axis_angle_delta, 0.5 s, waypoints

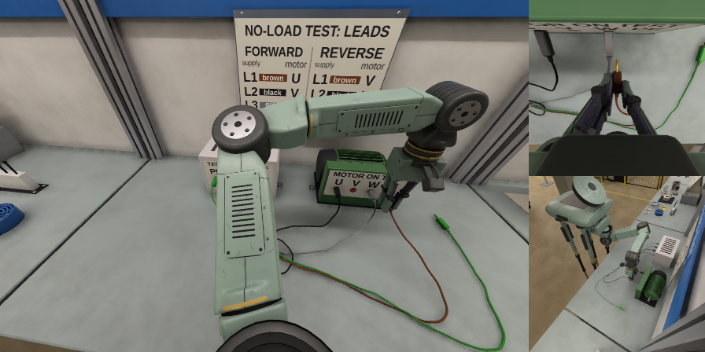R 608 -269 115, 1 -1 -100, -1 -100 1, 13. Base. Head 7 40. Camera 241 11 476, 76 9 -64, 12 -99 0

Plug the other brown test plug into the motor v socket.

position: 1.5 6.1 -2.4; rotation: 0.62 0.79 -0.02 0.7; gripper: 0.0
